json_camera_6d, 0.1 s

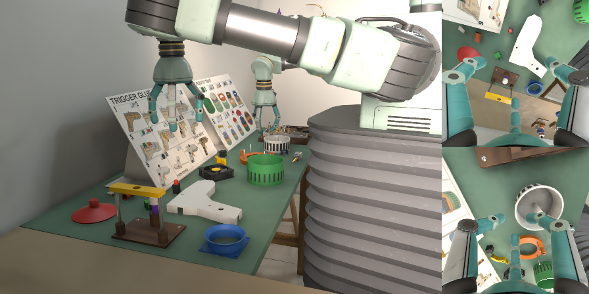R 165 -73 1367, 3 96 28, 49 23 -84, 42, tips 0 -29 146, 25 14 147, -25 14 147. L -109 -65 863, 2 96 27, 85 -16 50, 109, tips 0 63 147, 54 -31 147, -54 -31 147. Base. Camera 385, -3 -96 -27
{"right": {"position": [0.165, -0.073, 1.367], "rotation": [0.871, -0.162, 0.463, 0.490, 0.227, -0.842], "gripper": 0.042, "thumb": [0.000, -0.029, 0.146], "index": [0.025, 0.014, 0.147], "middle": [-0.025, 0.014, 0.147]}, "left": {"position": [-0.109, -0.065, 0.863], "rotation": [-0.526, -0.214, 0.823, 0.850, -0.160, 0.502], "gripper": 0.109, "thumb": [0.000, 0.063, 0.147], "index": [0.054, -0.031, 0.147], "middle": [-0.054, -0.031, 0.147]}, "base": [0.000, 0.000, 0.000]}

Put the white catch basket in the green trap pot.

{"right": {"position": [0.203, -0.064, 1.356], "rotation": [0.784, -0.186, 0.592, 0.620, 0.200, -0.759], "gripper": 0.042, "thumb": [0.000, -0.029, 0.146], "index": [0.025, 0.014, 0.147], "middle": [-0.025, 0.014, 0.147]}, "left": {"position": [-0.109, -0.066, 0.863], "rotation": [-0.526, -0.215, 0.823, 0.850, -0.159, 0.502], "gripper": 0.110, "thumb": [0.000, 0.063, 0.146], "index": [0.055, -0.031, 0.147], "middle": [-0.055, -0.031, 0.147]}, "base": [0.000, 0.000, 0.000]}
